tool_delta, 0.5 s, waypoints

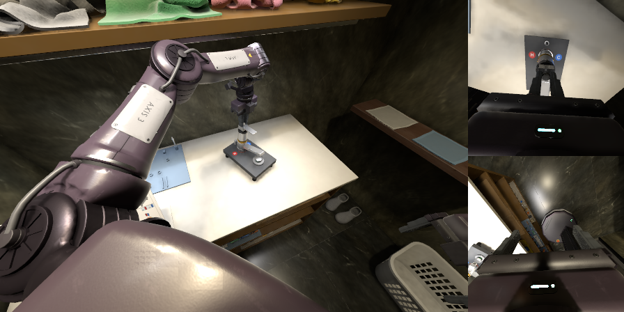R 407 391 43, 0 100 0, 3 0 -100, 110. L 42 452 580, 0 100 1, 73 -1 68, 16. Base. Camera 685, 0 77 64, 100 0 0

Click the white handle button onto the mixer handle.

R500500500 L500500502500500500515 B500500500
